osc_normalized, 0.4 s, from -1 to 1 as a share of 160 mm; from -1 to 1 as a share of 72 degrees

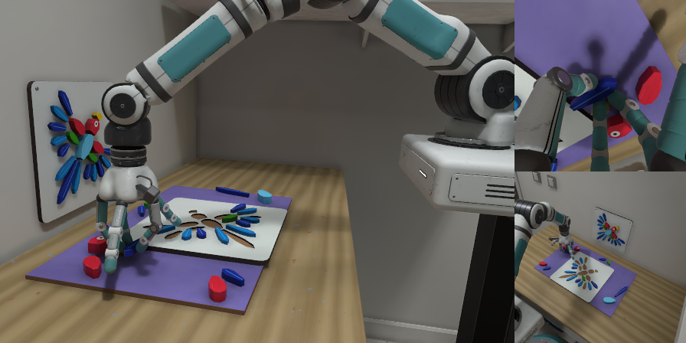R 669 211 51, 0 0 -100, 100 -10 0, 20, tips 0 -19 146, 108 -35 133, 10 14 147, -11 14 146, -108 -35 134. Base. Camera 335 817 350, 17 -96 -23, -98 -18 5

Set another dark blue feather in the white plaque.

[0.131, -0.600, 0.024, 0.002, -0.001, -0.465, 0.78, 0.000, 0.000, 0.000, 0.000, 0.000, 0.000, 0.000, 0.000, 0.000, 0.000, 0.000, 0.000, 0.000, 0.000, 0.000, 0.000, 0.000, 0.000]
